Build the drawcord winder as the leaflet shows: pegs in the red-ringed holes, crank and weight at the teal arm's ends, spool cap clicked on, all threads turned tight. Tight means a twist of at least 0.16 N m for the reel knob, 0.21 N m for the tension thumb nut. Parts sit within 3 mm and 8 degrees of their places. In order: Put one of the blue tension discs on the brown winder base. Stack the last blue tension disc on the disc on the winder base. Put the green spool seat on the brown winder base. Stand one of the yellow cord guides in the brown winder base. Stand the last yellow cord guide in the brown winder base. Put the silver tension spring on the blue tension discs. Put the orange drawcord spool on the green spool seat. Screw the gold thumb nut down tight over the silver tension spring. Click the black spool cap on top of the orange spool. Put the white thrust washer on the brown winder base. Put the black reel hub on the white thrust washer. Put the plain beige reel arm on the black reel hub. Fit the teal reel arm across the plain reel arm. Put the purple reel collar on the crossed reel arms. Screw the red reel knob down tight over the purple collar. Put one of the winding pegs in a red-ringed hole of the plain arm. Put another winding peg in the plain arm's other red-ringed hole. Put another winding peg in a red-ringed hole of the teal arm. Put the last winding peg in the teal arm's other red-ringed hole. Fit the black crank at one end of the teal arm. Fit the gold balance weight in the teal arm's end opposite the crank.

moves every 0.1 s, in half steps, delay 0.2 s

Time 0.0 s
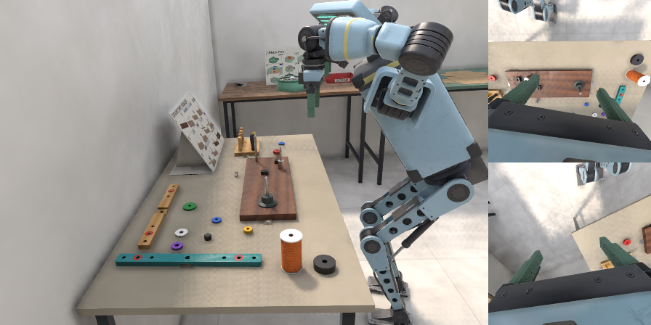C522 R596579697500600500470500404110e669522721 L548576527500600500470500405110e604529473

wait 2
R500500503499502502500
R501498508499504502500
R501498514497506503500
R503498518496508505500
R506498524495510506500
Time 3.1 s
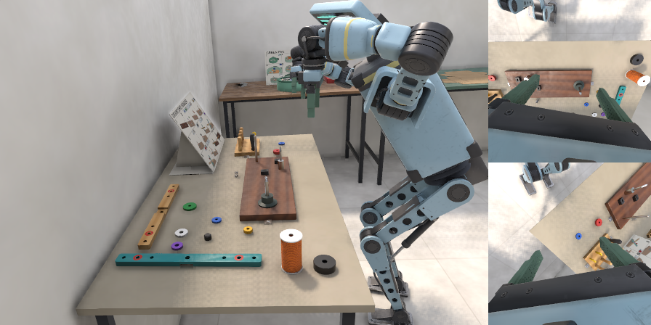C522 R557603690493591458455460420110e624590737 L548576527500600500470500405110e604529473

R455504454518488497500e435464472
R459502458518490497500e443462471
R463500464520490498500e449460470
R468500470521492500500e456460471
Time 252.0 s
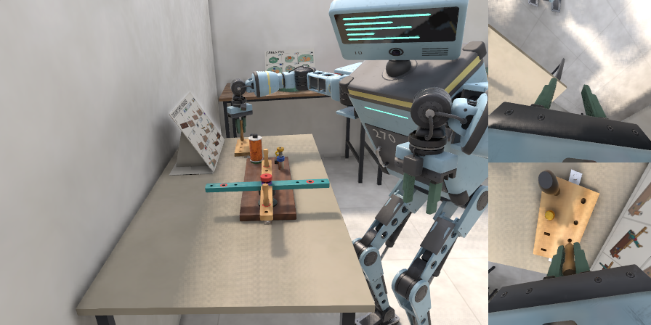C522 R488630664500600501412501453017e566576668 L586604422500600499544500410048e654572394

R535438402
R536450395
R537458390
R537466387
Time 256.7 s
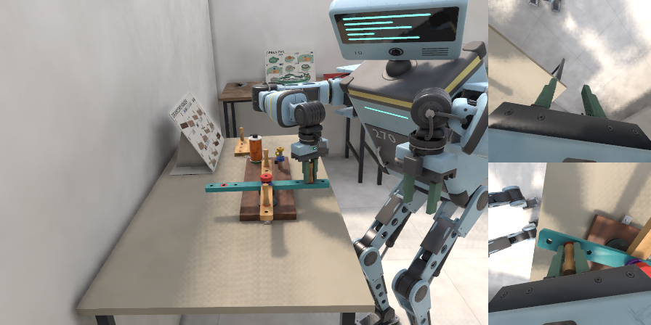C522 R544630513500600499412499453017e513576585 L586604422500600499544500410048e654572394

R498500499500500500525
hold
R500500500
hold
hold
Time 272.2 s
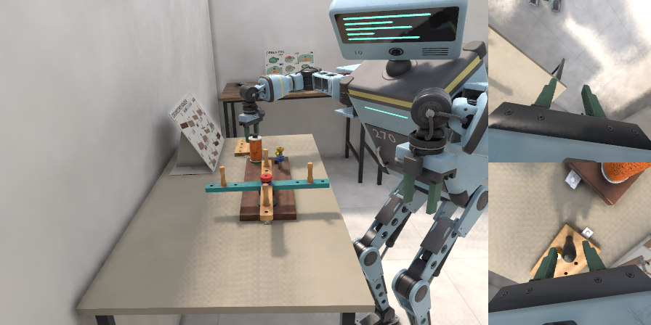C522 R499639644500600501433501426048e572577670 L586604422500600499544500410048e655571394

R500500500500500500460
R500500500500500500460
R500500500500500500460
hold
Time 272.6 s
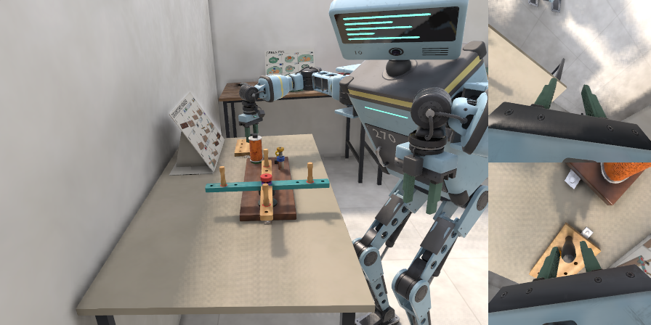C522 R499639644500600501433501426025e572577670 L586604422500600499544500410048e655571394

hold
hold
R500484500
R501458498
R505428491
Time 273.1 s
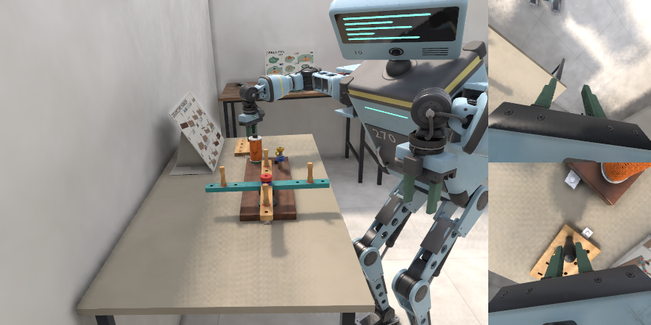C522 R499638645500600501433501426023e572577670 L586604422500600499544500410048e655571394

R509406476500498500500e494506500
R517400454498496499500
R527408431498494499500
R534422413500492497500
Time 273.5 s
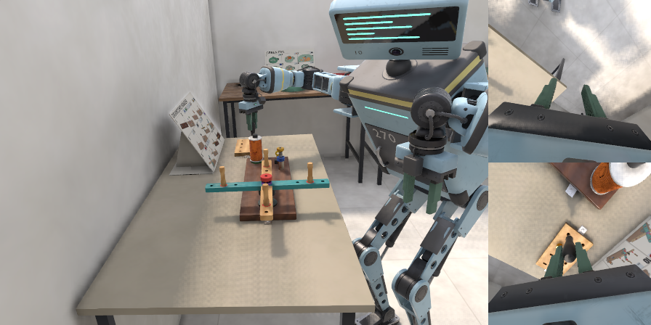C522 R501619639500600501434500425023e572578670 L586604422500600499544500410048e655571394

R537436403500492497500
R539448394498492499500
R543456390498492499500
R544464388498492499500
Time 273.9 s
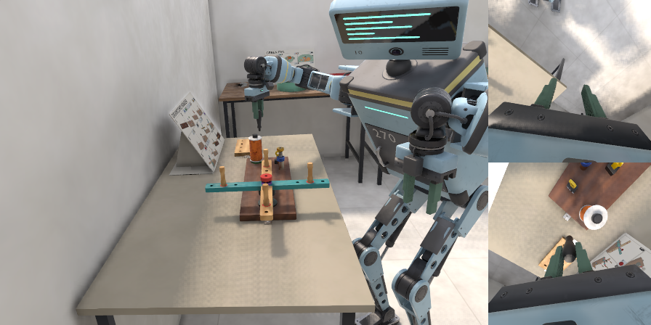C522 R510604619500600501438501421023e564576668 L586604422500600499544500410048e655571394

R542472384498492499500
R544478383500490497500
R545482381500490497500e421474444
R545486381498492499500e421470436
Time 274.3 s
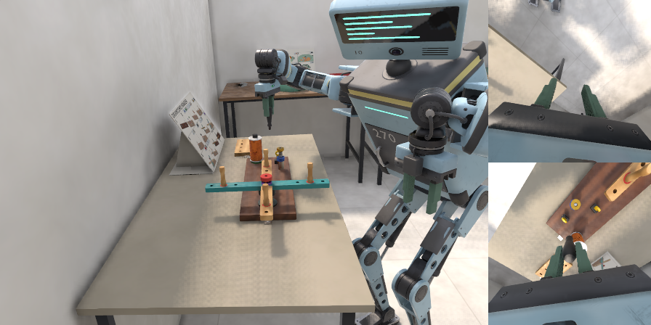C522 R520597594500600501443501418023e550572659 L586604422500600499544500410048e655571394

R546490382498492499500e421466423
R546496382498490499500e423466412
R545498381498490499500
R546504380498492499500
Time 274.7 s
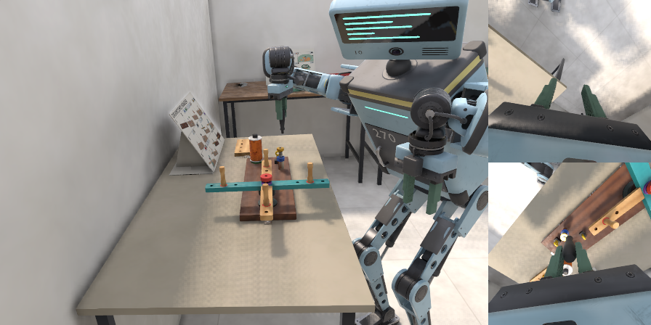C522 R530594569499600501449500414023e532565643 L586604422500600499544500410048e655571394

R545508381498492499500
R545512381498492499500e452472374
R545518381498492499500e463474373
R545526384498492499500e473488370
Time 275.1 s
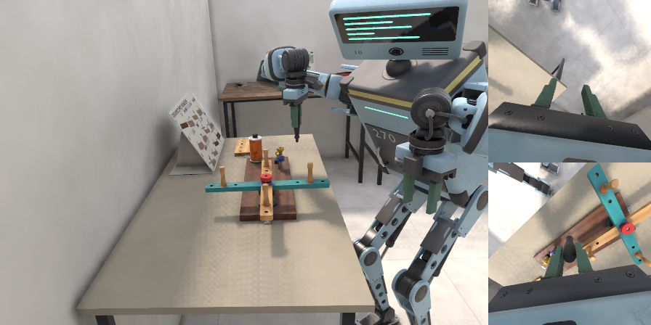C522 R541596544499600501455500411023e519559616 L586604422500600499544500410048e655571394

R543536387498492499500e482498375
R538546399500492500500
R531556416500494500500
R521558444497496500500
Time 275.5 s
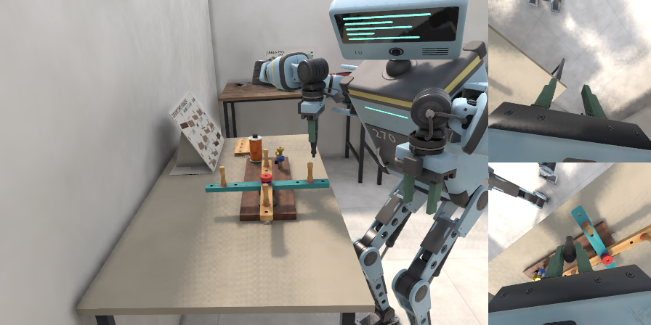C522 R550603520499600501461501408023e516557589 L586604422500600499544500410048e655571394

R509550474
R504536493
R501520498
R501510498
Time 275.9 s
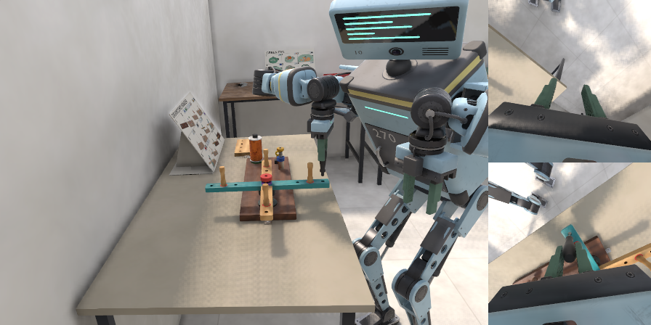C522 R554613513499600500462500407023e515563581 L586604422500600499544500410048e655571394

hold
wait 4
R498502499
hold
R497506500
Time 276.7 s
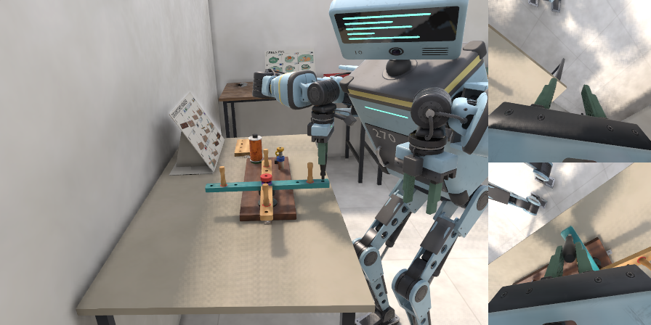C522 R554615513500600500462499407023e515564580 L586604422500600499544500410048e655571394

R497508500
R500508500
R500508500
R500510500
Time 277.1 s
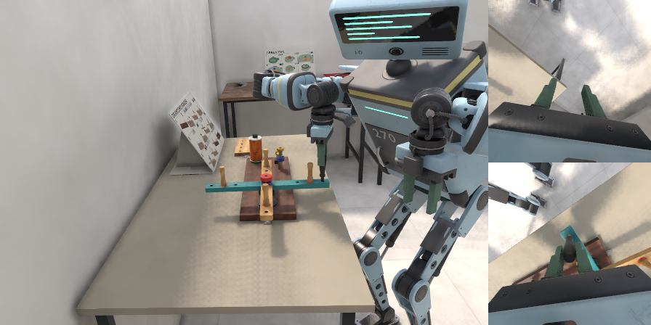C522 R553616512500600500462499407023e515565581 L586604422500600499544500410048e655571394

R500510500
R500510500
R500508500
R500508500
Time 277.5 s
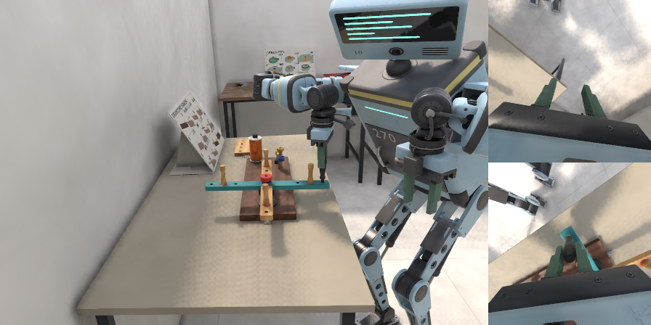C522 R553618512500600499462499407023e515566580 L586604422500600499544500410048e655571394

R500510500
R499508502
R500504500
hold
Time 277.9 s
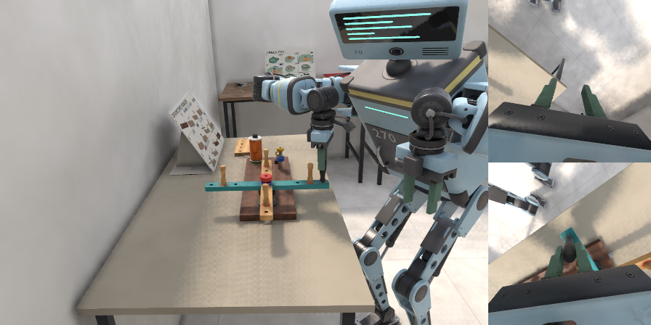C522 R553620512500600500462500407023e514567580 L586604422500600499544500410048e655571394

hold
hold
R500500500500500500521
hold
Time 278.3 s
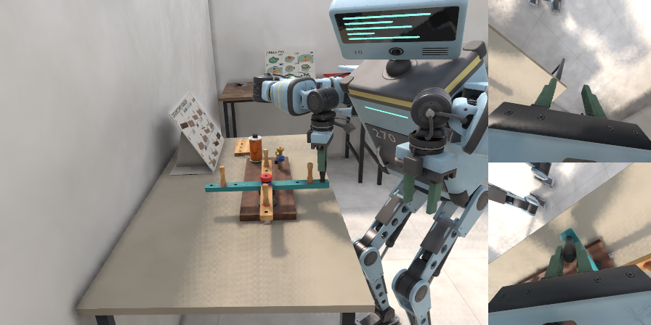C522 R553620512500600500462499407023e514567580 L586604422500600499544500410048e655571394

hold
hold
R500484500
R500456500e504470501 Le500502500
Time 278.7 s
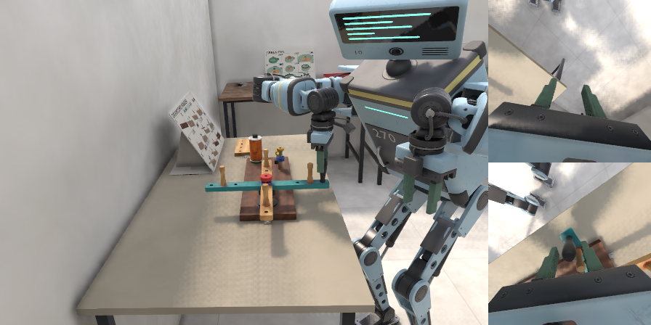C522 R553620512500600500462499407044e514567580 L586604422500600499544500410048e655571394

R496436507e506460508
R493428520e504462527
R484432547501504498500e503468552
R474444578501506498500e505476585
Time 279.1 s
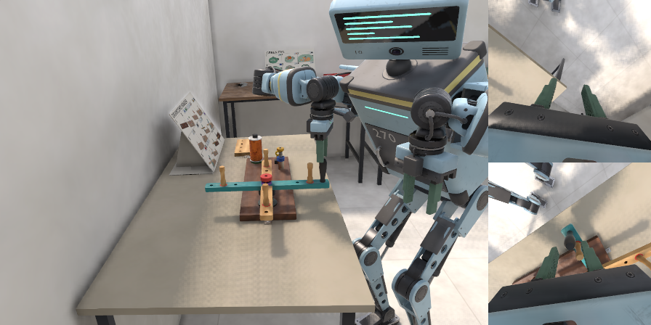C522 R553608514499600500462499407044e515560583 L586604422500600500544500410048e654571394

R466460602500506500500
R462476614500508500500
R459488617500508500500
R461500618501508498500
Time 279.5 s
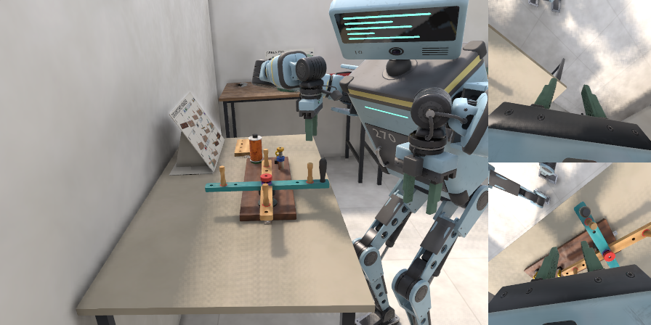C522 R545598535500600499457499410044e517558607 L586604422500600500544500410048e655571394

R461508618503508500500e551526629
R459512620503508500500
R458516619500508500500
R459520617500508500500
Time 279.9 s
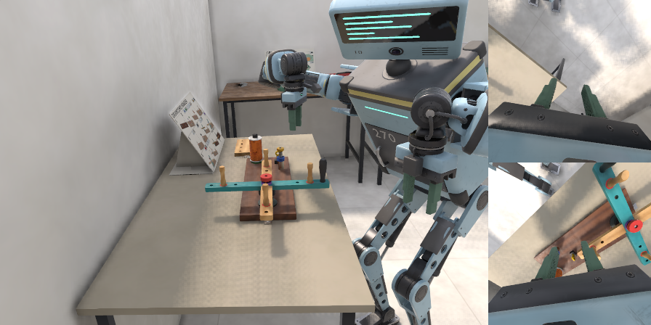C522 R535599561500600500452500412044e528564636 L586604422500600500544500410048e655571394

R459522617503508500500
R460526616503508500500
R460530616502508501500
R459532614502508501500
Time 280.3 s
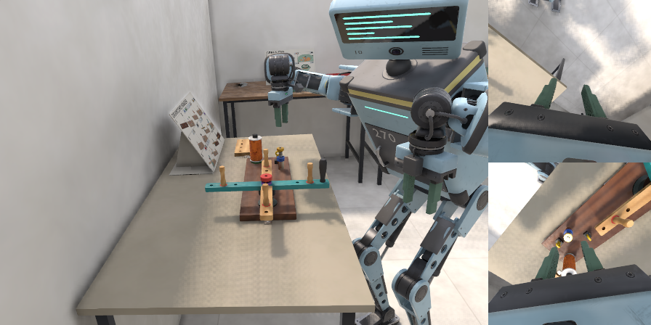C522 R526604586501600500447500416044e547572658 L586604422500600500544500410048e655571394

R459536614502508501500e582516545
R459540614502508501500e574518533
R460542613502508501500e565514526
R462546611502508501500e553510518
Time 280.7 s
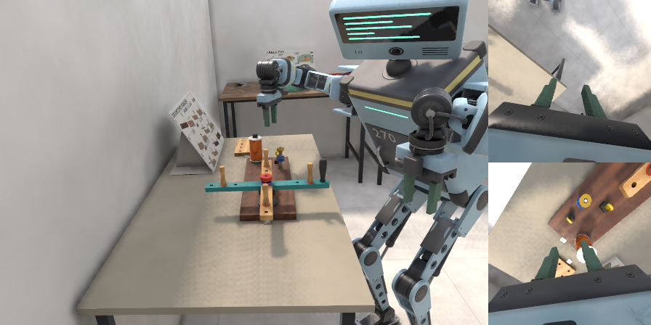C522 R517611611501600500442500419044e566576668 L586604422500600500544500410048e654571394

R460552610502508501500
R460558607502508501500
R462564604502508501500
R463570600502506501500
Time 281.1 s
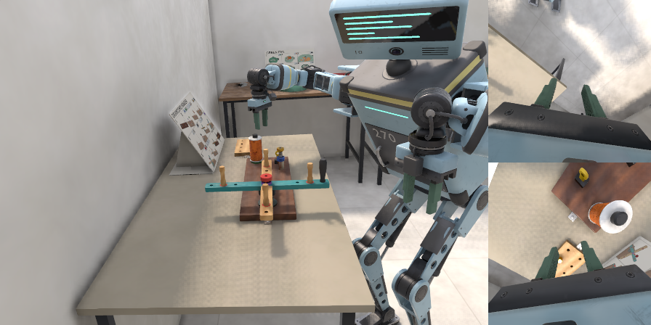C522 R508622635501600500437501422044e576577671 L586604422500600500544500410048e655571394

R468580588503506503500e502506501
R473588569503506503500
R483580546
R490562521
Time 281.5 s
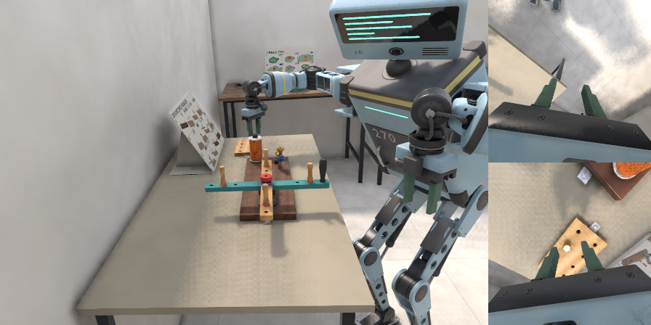C522 R501639654501600500433501425044e577578672 L586604422500600500544500410048e654571394

R495540506
R499522502
R498510499
hold
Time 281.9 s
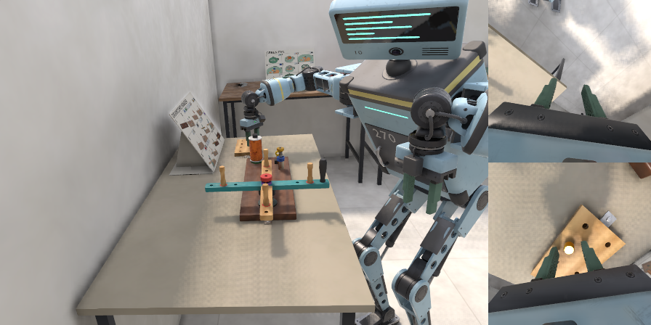C522 R500649657501600501433501426044e575577671 L586604422500600500544500410048e654571394

hold
hold
R500500500500500500460
R500500500500500500460
R500500500500500500460
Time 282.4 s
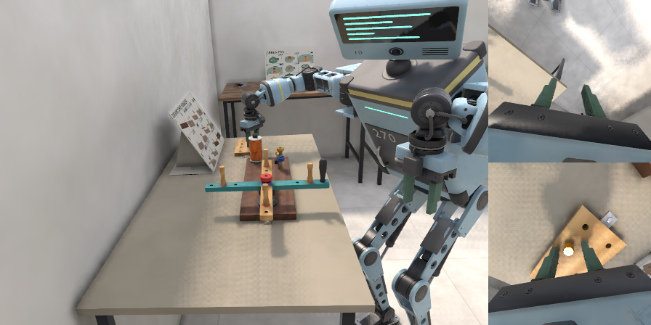C522 R500649656500600501433501426043e574577671 L586604422500600499544500410048e654571394

R500500500500500500472
hold
hold
R500486500
R500458500
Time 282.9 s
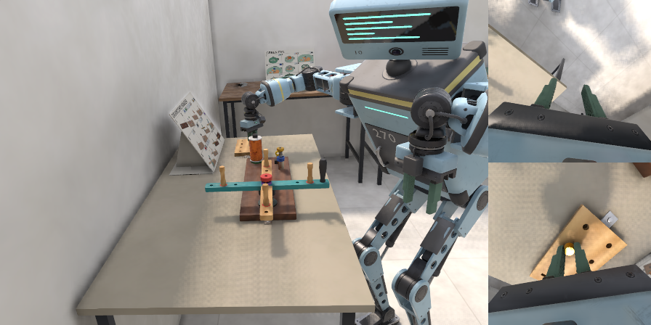C522 R500649657500600501433501426019e575577671 L586604422500600499544500410048e654571394

R498434490e506504502
R493422474
R486420449501498498500
R477426421500496497500
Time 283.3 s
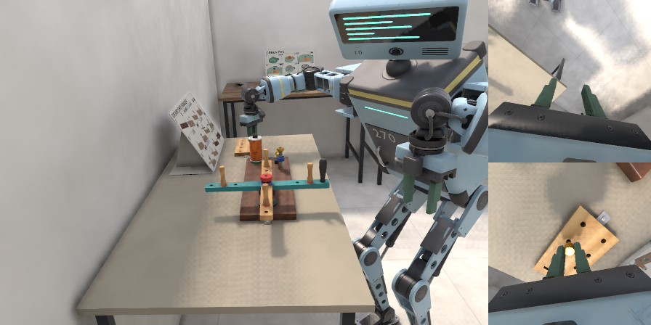C522 R499639655500600501433500426019e575578671 L586604422500600499544500410048e654571394

R472436403498496499500
R469448393500496500500
R469456388500496500500
R469464388500496500500
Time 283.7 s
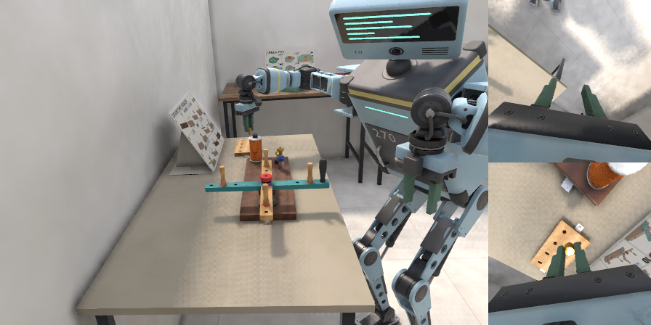C522 R495623637500600501435501424019e564576667 L586604422500600499544500410048e654571394

R467470386498496499500
R466474385498496499500
R467478384500496500500e420488440
R467482384500496500500e425484434 Le500496500
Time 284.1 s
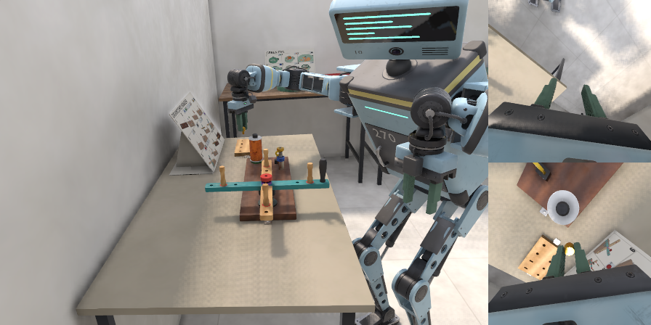C522 R488616611501600501437501422019e546575657 L586604422500600499544500410048e654571394

R466484382500496500500e425484427
R466488382499496502500e431486421
R467490384499494502500
R467492384
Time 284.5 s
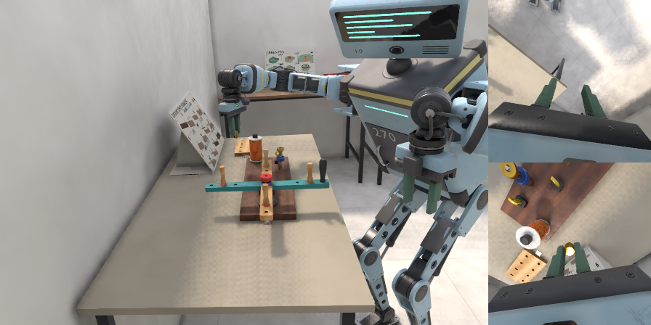C522 R481612585501600501440502420019e530571640 L586604422500600499544500410048e654571394

R466496382500496500500
R466500382502496501500
R466502382500496503500
R466506382499496502500
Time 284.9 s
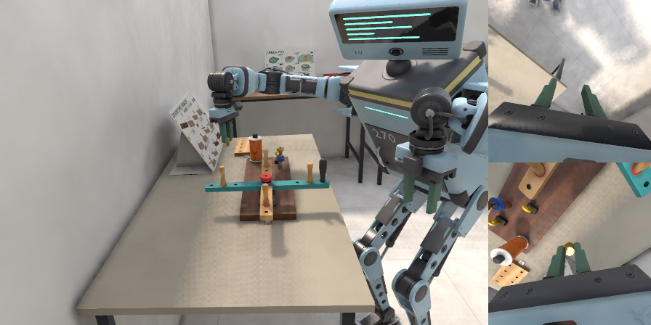C522 R474611559501600501442502418019e518569617 L586604422500600499544500410048e654571394

R466512385499496502500
R466518385499494502500
R470526399
R476534420500498503500
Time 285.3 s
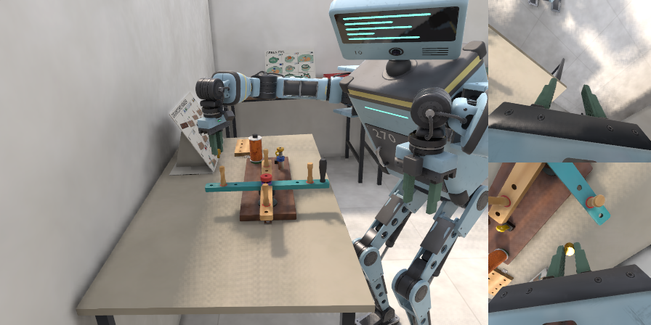C522 R468612533501600501445501417019e514569590 L586604422500600499544500410048e654571394

R483538449500498503500
R490536478
R495528496
R499518502
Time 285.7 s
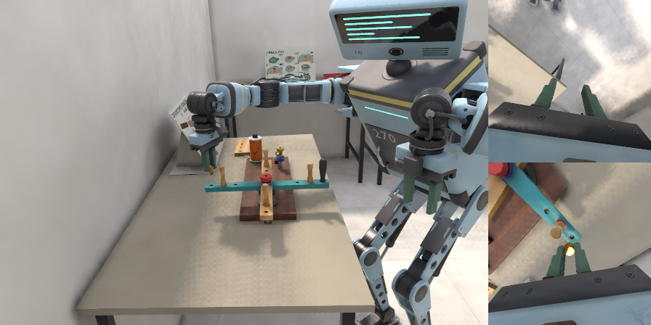C522 R464620517500600501447501415019e515572575 L586604422500600499544500410048e654571394

R499508502
hold
hold
R500500500
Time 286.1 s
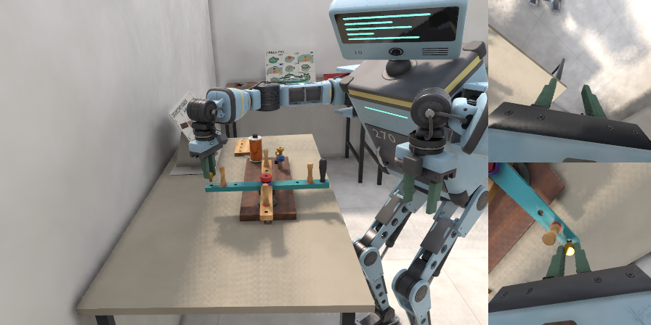C522 R464623517500600501447501415019e515573575 L586604422500600499544500410048e654571394

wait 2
R500502500
R502508501
R502510501
R502510501
R500510500
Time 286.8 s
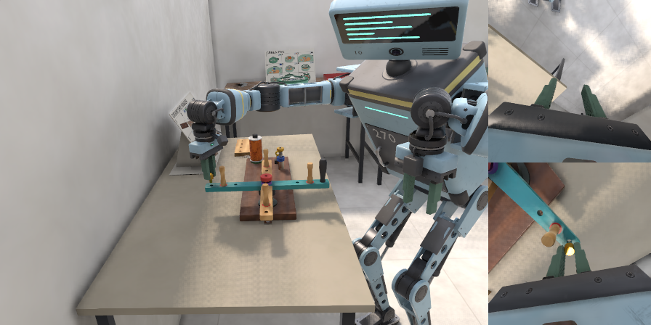C522 R464624517500600501447501415019e515574575 L586604422500600499544500410048e654571394

R500512500
R500510500
R500510500
R500510500
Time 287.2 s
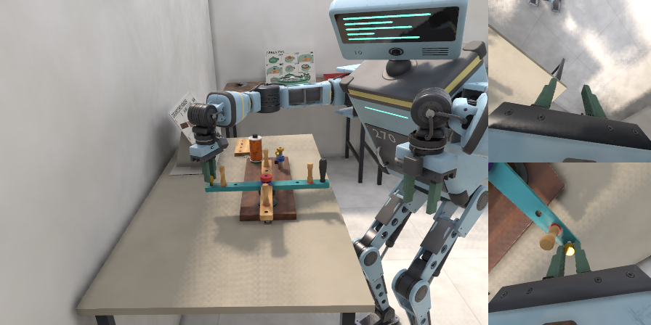C522 R464627517500600501447501415019e515575575 L586604422500600499544500410048e654571394

R500510500
R500508500
R500508500
R500508500
